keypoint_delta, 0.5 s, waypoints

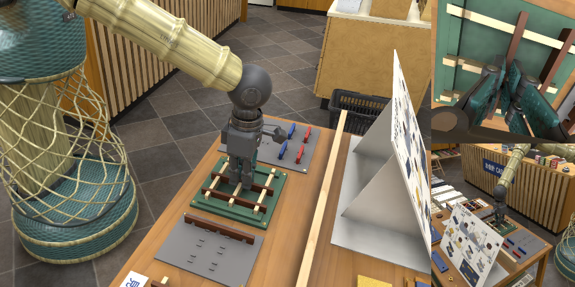R 68 542 621, 0 100 0, -38 0 -92, 7. Camera 575, 1 58 81, 100 -2 0

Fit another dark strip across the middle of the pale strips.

R500505499506499514495499488
